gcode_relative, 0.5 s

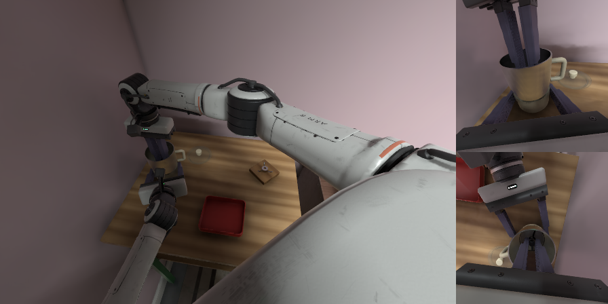R 619 -113 77, -1 0 -100, 70 72 0, 17. L 618 -113 25, 86 -31 -40, -33 -94 0, 85. Base. Head -35 46. Camera 135 -47 561, 57 -40 -72, -58 -82 0

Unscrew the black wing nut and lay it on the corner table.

T1 G91 G1 X-0.3 Y0.1 Z0.3 A-0.2 B-0.2 C50.9 S0.0
T2 G91 G1 X0.0 Y0.0 Z0.0 A0.0 B0.0 C0.0 S75.3
